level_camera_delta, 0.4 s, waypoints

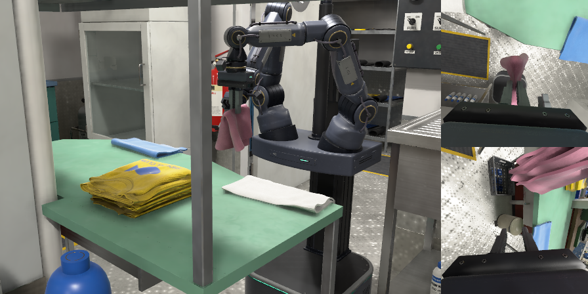R 15 347 1569, -39 76 -52, -46 -65 -61, 32. L 48 253 1426, 0 100 0, -79 0 61, 9. Base. Camera 1267, 0 26 97, 100 0 0

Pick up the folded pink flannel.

R500500499 L500500500499500499496 B421496500
